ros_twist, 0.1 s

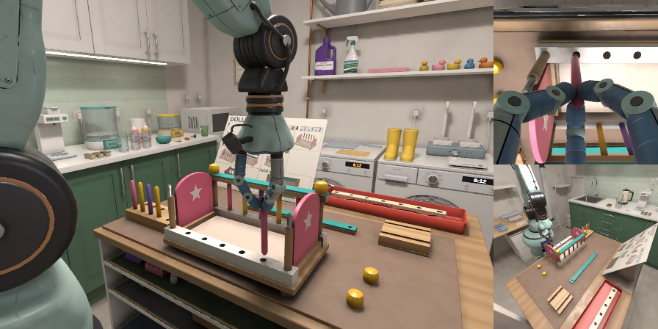R 311 -99 174, 1 0 -100, 51 86 1, 7, tips 0 -10 146, 10 6 147, -11 7 146. Base. Camera -90 -329 354, 81 54 -24, 55 -84 -1

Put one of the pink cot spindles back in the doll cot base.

twist: {linear: {x: -0.004, y: 0.003, z: -0.061}, angular: {x: 0.05, y: -0.07, z: 0.00}}
gripper: {position: 0.000}
thumb: {thumb_x: 0.000, thumb_y: 0.000, thumb_z: 0.000}
index: {index_x: 0.000, index_y: 0.000, index_z: 0.000}
middle: {middle_x: 0.000, middle_y: 0.000, middle_z: 0.000}
cmd_vel: {linear: {x: 0.000, y: 0.000}, angular: {z: 0.00}}
